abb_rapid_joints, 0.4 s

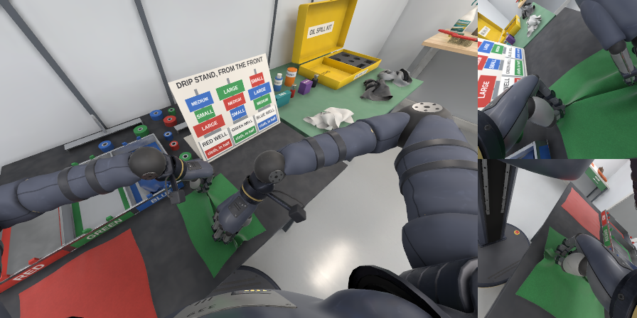R joints 89 38 -106 132 97 -45 -32, 267 -24 26, 0 0 -100, -48 88 0, 1, tips 17 62 118, 21 74 125, 4 82 125, -13 76 121, -27 79 109. L joints 68 47 -81 126 63 -56 18, 417 57 25, 0 -1 -100, -47 88 -1, 0, tips 15 -33 123, 21 -40 122, 5 -44 124, -13 -47 122, -28 -49 109. Torso joints 639. Base. Head -8 50. Camera 126 -11 506, 64 -9 -77, -14 -99 0
T_ROB_R: MoveAbsJ [88.7,37.6,-105.9,132.4,96.9,-45.3,-32.0], vmax, fine, tool0;
T_ROB_R: g_MoveTo 0.8;
T_ROB_R: Set_thumb [16.6,61.9,118.0];
T_ROB_R: Set_index [20.6,73.7,125.1];
T_ROB_R: Set_middle [3.8,81.7,125.0];
T_ROB_R: Set_ring [-12.7,75.8,121.5];
T_ROB_R: Set_little [-27.4,78.5,109.5];
T_ROB_L: MoveAbsJ [68.1,47.4,-81.4,125.9,62.6,-56.4,18.5], vmax, fine, tool0;
T_ROB_L: g_MoveTo 0.0;
T_ROB_L: Set_thumb [15.1,-32.6,122.9];
T_ROB_L: Set_index [20.5,-40.5,121.9];
T_ROB_L: Set_middle [4.5,-43.6,124.0];
T_ROB_L: Set_ring [-12.7,-46.6,122.0];
T_ROB_L: Set_little [-28.1,-48.6,108.7];
Set_torso [638.6];
Set_base [0.0,0.0,0.0];
Set_head [-7.9,50.0];

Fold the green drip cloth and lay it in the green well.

T_ROB_R: MoveAbsJ [91.4,37.7,-105.0,133.1,100.0,-45.7,-31.8], vmax, fine, tool0;
T_ROB_R: g_MoveTo 0.0;
T_ROB_R: Set_thumb [16.9,65.3,116.3];
T_ROB_R: Set_index [20.7,65.0,123.5];
T_ROB_R: Set_middle [4.1,81.0,124.8];
T_ROB_R: Set_ring [-12.2,76.9,121.2];
T_ROB_R: Set_little [-27.4,78.8,109.5];
T_ROB_L: MoveAbsJ [70.1,47.2,-80.4,126.7,64.6,-58.5,19.1], vmax, fine, tool0;
T_ROB_L: Set_thumb [17.1,-46.9,118.2];
T_ROB_L: Set_index [19.6,-35.1,119.5];
T_ROB_L: Set_middle [4.8,-40.2,122.0];
T_ROB_L: Set_ring [-12.7,-46.5,122.0];
T_ROB_L: Set_little [-28.0,-48.5,108.8];
Set_torso [637.3];
Set_base [-0.1,0.0,0.0];
